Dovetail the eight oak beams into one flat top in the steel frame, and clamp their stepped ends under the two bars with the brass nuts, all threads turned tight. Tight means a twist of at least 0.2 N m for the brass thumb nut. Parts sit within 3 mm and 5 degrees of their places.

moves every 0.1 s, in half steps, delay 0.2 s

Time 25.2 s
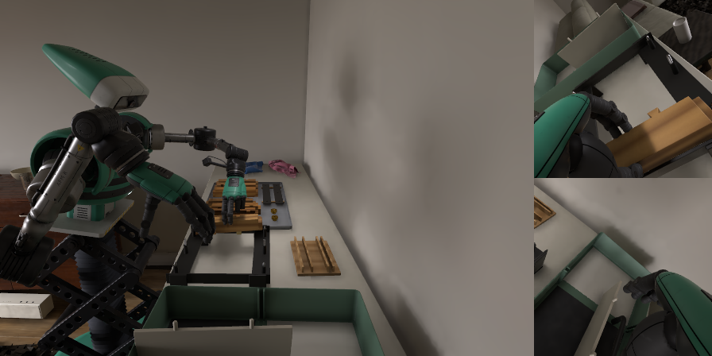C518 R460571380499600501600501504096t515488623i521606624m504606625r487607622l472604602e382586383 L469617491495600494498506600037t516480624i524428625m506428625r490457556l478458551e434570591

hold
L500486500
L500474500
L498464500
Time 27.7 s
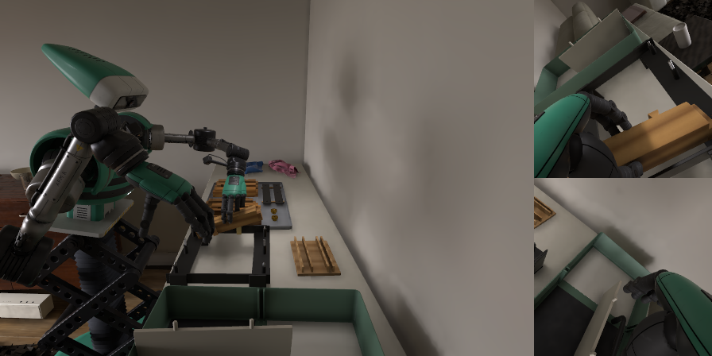C518 R460571380499600501600501504096t515488623i521606624m504606625r487607622l472604602e382586383 L469615490494600493499507600037t516479624i524427626m505427625r490457556l478458551e434570591

hold
hold
L503500486504500496500
L504500472507500493500
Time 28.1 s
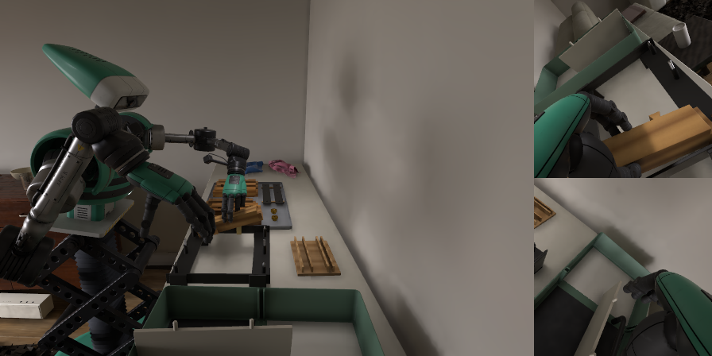C518 R460571380499600501600501504096t515488623i521606624m504606625r487607622l472604602e383586383 L469615490494600493499507600037t514479624i524427626m505427625r490457556l478458551e434570591

L503500462509502493500
L501500464507502491500t502480495m501509497
L500506476
L497512490502500498500
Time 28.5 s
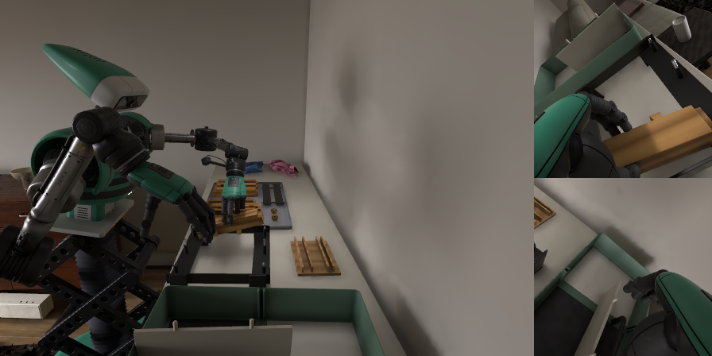C518 R460571380499600501600501504096t515488623i521606624m504606625r487607622l472604602e382586383 L470616486497600498500502600037t513479624i524428625m505427625r490457556l478458551e436569586

L498516500t504480495
L500518500
L500518500500500498500
L500516500
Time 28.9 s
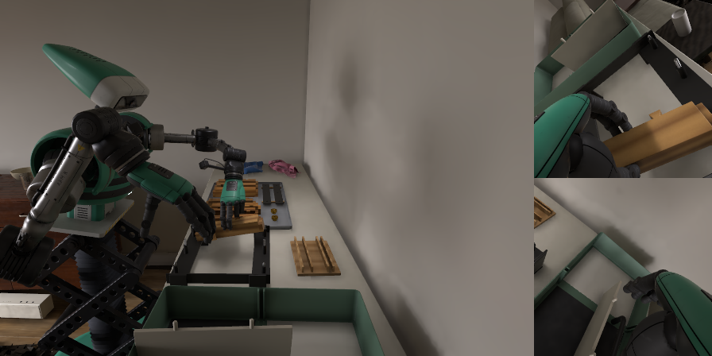C518 R460571380499600501600501504096t515488623i521606624m504606625r487607622l472604602e382586383 L470619483499600500500500600037t513479624i525428625m507427625r490457556l478458551e437570583

hold
L500502500
hold
Lt504479495
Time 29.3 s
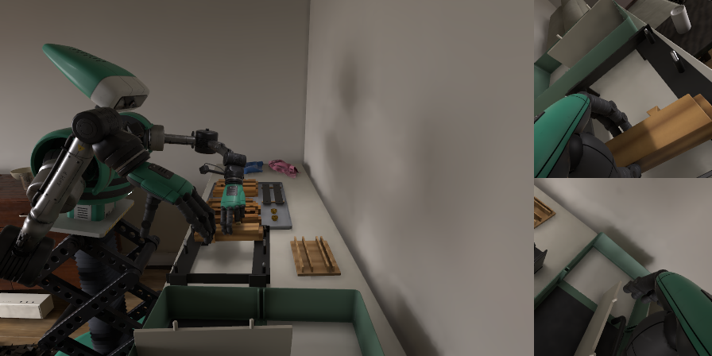C518 R460571380499600501600501504096t515488623i521606624m504606625r487607622l472604602e382586383 L470622483500600500500500600037t514479624i524428625m507427625r490457556l478458551e437571583

L498500500
L498502500e500494500
L498506500e500496500
L500506500
L500508500
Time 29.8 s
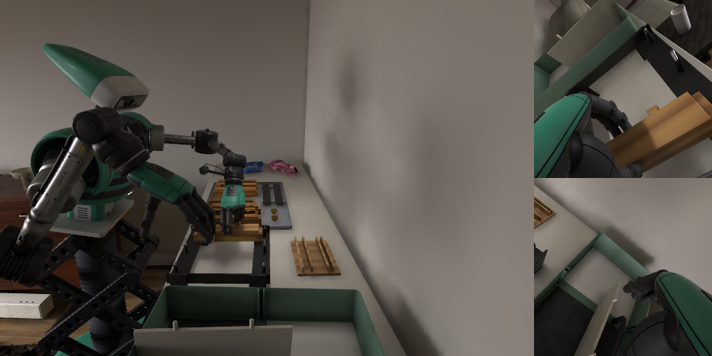C518 R460571380499600501600501504096t515488623i521606624m504606625r487607622l472604602e382586383 L470622483500600500500500600037t516479624i524428625m507427625r490457556l478458551e437570583

L500508500
L500510500
L500498500
hold
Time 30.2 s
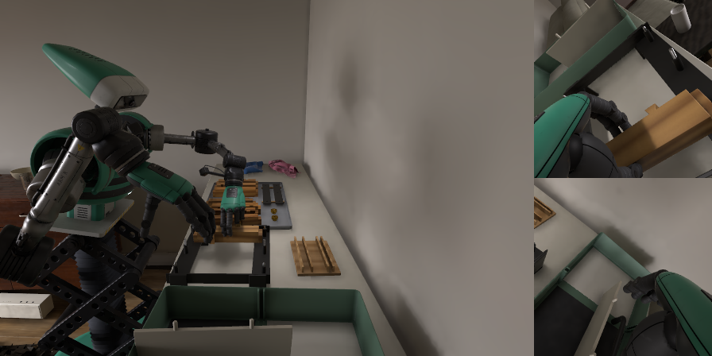C518 R460571380499600501600501504096t515488623i521606624m504606625r487607622l472604602e382586383 L470623483500600500500500600037t516480624i524428625m507428624r490457556l478458551e437571583

hold
hold
hold
hold
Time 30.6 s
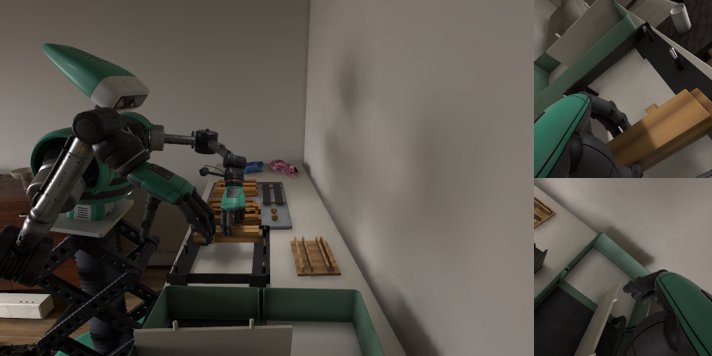C518 R460571380499600501600501504096t515488623i521606624m504606625r487607622l472604602e382586383 L470623482500600500500500600037t516480624i524428625m507428624r490457556l478458551e437571583

L498500500t500482496i499508499m499507499
Lt500492499i499504500m500503500
Lt500501500i500499500m500499500
hold
Lt500502500i500498500m500498500
Lt500501500i500497500m500497500
Lt500504500i500495500m500495500
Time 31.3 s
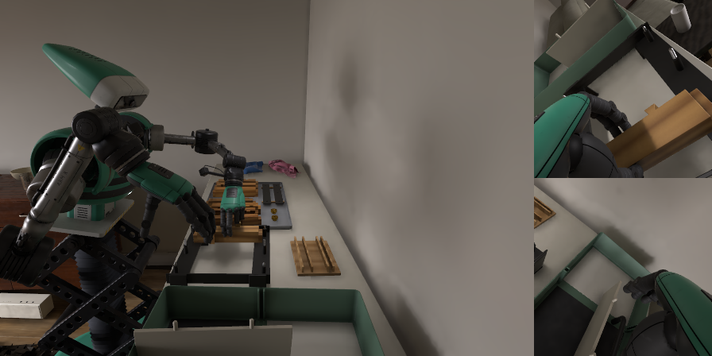C518 R460571380499600501600501504096t515488623i521606624m504606625r487607622l472604602e382586383 L469623483500600500500500600040t516482625i524427626m507427625r490457556l478458551e437571583

Lr500501502l500500503
Lt499502500r500502506l501502505
Lr500502504l500501503
Lr500502506l501502505
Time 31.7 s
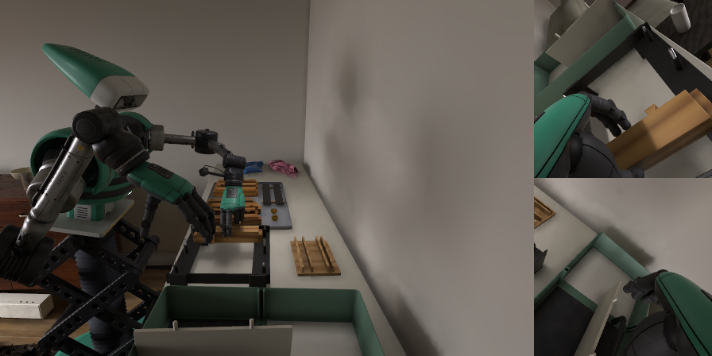C518 R460571380499600501600501504096t515488623i521606624m504606625r487607622l472604602e382586383 L469623482500600500500500600048t516485625i524422626m507422625r490457556l478458551e437571583

Lr500501505
Ll501501504
hold
Lr500500501
